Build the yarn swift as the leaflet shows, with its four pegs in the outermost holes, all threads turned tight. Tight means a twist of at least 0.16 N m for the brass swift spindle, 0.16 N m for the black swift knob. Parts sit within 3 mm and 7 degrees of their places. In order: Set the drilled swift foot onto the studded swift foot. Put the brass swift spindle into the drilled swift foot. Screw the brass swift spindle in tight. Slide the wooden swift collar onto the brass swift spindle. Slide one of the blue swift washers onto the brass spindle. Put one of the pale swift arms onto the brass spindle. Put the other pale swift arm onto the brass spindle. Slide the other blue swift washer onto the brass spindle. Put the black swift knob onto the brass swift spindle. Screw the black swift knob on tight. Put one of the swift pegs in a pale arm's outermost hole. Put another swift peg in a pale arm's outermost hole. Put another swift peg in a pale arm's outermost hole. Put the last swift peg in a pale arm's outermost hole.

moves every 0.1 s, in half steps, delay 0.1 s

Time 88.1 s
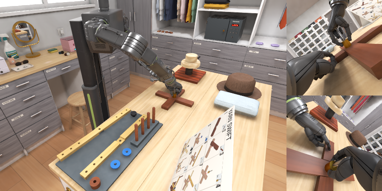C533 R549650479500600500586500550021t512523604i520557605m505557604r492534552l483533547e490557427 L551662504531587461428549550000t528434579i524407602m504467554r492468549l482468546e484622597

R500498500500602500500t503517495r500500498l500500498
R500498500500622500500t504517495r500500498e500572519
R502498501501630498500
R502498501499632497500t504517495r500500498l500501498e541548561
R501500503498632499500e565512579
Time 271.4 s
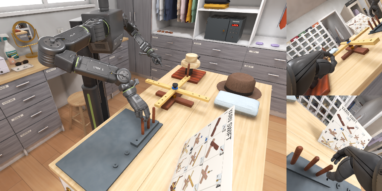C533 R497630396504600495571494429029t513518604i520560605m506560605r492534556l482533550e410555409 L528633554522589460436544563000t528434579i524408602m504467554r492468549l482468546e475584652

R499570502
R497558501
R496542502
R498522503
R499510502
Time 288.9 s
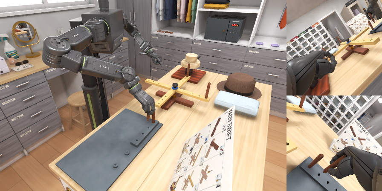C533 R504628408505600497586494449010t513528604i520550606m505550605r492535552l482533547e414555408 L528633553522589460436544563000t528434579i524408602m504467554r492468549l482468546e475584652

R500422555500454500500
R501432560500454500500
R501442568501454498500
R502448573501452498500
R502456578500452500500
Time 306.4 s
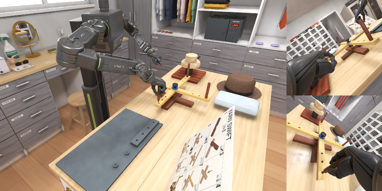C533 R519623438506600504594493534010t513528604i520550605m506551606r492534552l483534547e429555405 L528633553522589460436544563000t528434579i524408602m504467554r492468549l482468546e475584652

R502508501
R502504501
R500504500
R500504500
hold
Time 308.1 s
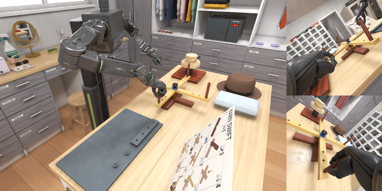C533 R520627438506600504594493534010t513528604i520550605m506551606r492534552l483534547e431556405 L528633553522589460436544563000t528434579i524408602m504467554r492468549l482468546e475584652

R499506502
hold
hold
R496500502
R495500504
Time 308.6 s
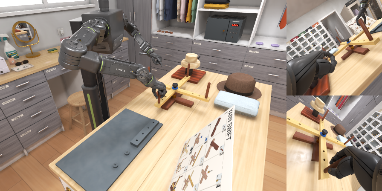C533 R520628438506600504594493534010t513528604i520550605m506551606r492534552l483534547e432557405 L528633553522589460436544563000t528434579i524408602m504467554r492468549l482468546e475584652

hold
hold
hold
hold
Rt500502500
R497494501t500501500i500499500m500499500
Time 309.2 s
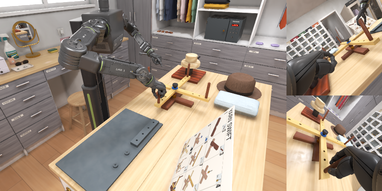C533 R520628438506600504594493534010t513528604i520550605m506551606r492534552l483534547e431557405 L528633553522589460436544563000t528434579i524408602m504467554r492468549l482468546e475584652

R497482501t500499500i500501500m500501500
R497470501t500498500i500502500m500502500
R499458502t500497500i500503500m500503500
R499452502t500497500i500504500m500503500
R499448502t500492500i500509500m500507500r500500501l500500501
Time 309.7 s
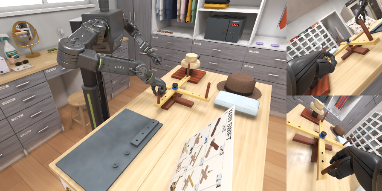C533 R520623438506600504594493534015t513525605i520552606m506554606r492534552l483534547e430556405 L528633553522589460436544563000t528434579i524408602m504467554r492468549l482468546e475584652

R497448501m500507500r500500502
R497448501l500499502
R499448502r500500502l500499502
R497448501
R495448497499500497500
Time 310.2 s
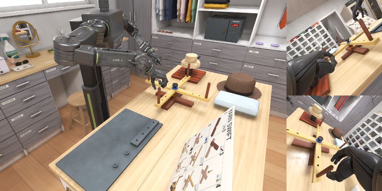C533 R520612438506600504594493534030t513518605i520560606m506561606r492534554l482533549e427553405 L528633553522589460436544563000t528434579i524408602m504467554r492468549l482468546e475584652

R487448480496506492500r500499501
R476452460490512486500e445488507
R467460440484520480500e429488513
R461470429479526477500e419490521
R456478411483534479500
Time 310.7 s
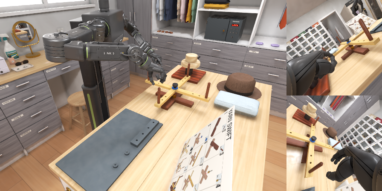C533 R516602431515599497595487527030t513518605i520560606m506561606r492533556l482533550e418551407 L528633553522589460436544563000t528434579i524408602m504467554r492468549l482468546e476584652

R450488398488538482500
R449498392493538486500
R451510396496536488500
R462520420497526491500
R474528449497516493500
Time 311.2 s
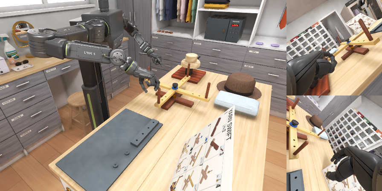C533 R507601411524596485597477505030t513518605i520560606m506561606r492533556l482533550e402548413 L528633553522589460436544563000t528434579i524408602m504467554r492468549l482468546e476584652

R487522477
R496512492
hold
hold
hold
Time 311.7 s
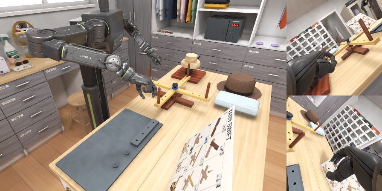C533 R504605404525595482597474498030t513518605i520560606m506561606r492533556l482533550e399548414 L528633553522589460436544563000t528434579i524408602m504467554r492468549l482468546e476584652

hold
hold
hold
hold
hold
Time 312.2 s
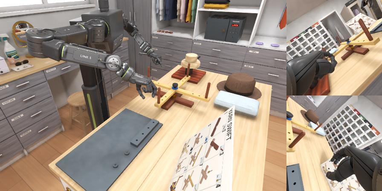C533 R504605404525595482597474498030t513518605i520560606m506561606r492533556l482533550e399548414 L528633553522589460436544563000t528434579i524408602m504467554r492468549l482468546e476584652

hold
hold
hold
hold
hold
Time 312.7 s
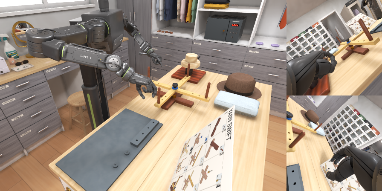C533 R504605404525595482597474498030t513518605i520560606m506561606r492533556l482533550e399548414 L528633553522589460436544563000t528434579i524408602m504467554r492468549l482468546e476584652

done
